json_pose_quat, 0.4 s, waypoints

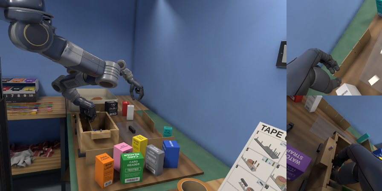R 293 102 87, 8 -3 -100, 99 -10 8, 0, tips 16 40 124, 25 52 125, 7 54 125, -10 43 56, -22 42 51. L 610 240 166, 0 0 -100, -88 48 0, 15, tips 15 -32 124, 24 -62 126, 7 -62 125, -10 -40 66, -21 -39 60. Base. Camera 172 -905 462, 38 90 -22, 92 -38 8
{"right": {"position": [0.293, 0.102, 0.087], "rotation": [0.040, 0.743, 0.668, 0.019], "gripper": 0.000, "thumb": [0.016, 0.040, 0.124], "index": [0.025, 0.052, 0.125], "middle": [0.007, 0.054, 0.125], "ring": [-0.010, 0.043, 0.056], "little": [-0.022, 0.042, 0.051]}, "left": {"position": [0.610, 0.240, 0.166], "rotation": [0.000, -0.511, 0.860, 0.000], "gripper": 0.015, "thumb": [0.015, -0.032, 0.124], "index": [0.024, -0.062, 0.126], "middle": [0.007, -0.062, 0.125], "ring": [-0.010, -0.040, 0.066], "little": [-0.021, -0.039, 0.060]}, "base": [0.000, 0.000, 0.000]}

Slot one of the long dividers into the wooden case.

{"right": {"position": [0.293, 0.102, 0.081], "rotation": [0.036, 0.743, 0.668, 0.022], "thumb": [0.021, 0.062, 0.115], "index": [0.021, 0.039, 0.119], "middle": [0.005, 0.044, 0.119], "ring": [-0.010, 0.043, 0.055]}, "left": {"rotation": [0.000, -0.512, 0.859, 0.001], "gripper": 0.016, "thumb": [0.015, -0.031, 0.124], "index": [0.024, -0.062, 0.125], "middle": [0.006, -0.062, 0.126], "ring": [-0.010, -0.040, 0.065]}}
